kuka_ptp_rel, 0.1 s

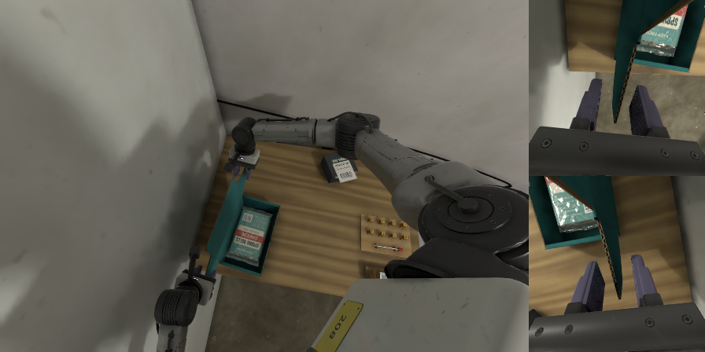R joints 38 39 -60 73 82 -73 -94, 492 -260 211, -18 39 -90, 91 42 -1, 36. L joints 6 26 -47 111 28 -71 -15, 342 64 211, 17 -38 -91, -91 -42 1, 36. Torso joints 674. Base. Head -49 66. Camera 199 -45 980, 27 -31 -91, -75 -66 0

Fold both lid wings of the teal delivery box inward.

R: PTP_REL {A1 -0.06, A2 -0.14, A3 -0.03, A4 -0.09, A5 -0.07, A6 0.10, A7 0.02}
L: PTP_REL {A1 -0.02, A2 0.05, A3 0.01, A4 0.04, A5 0.01, A6 -0.01, A7 0.00}
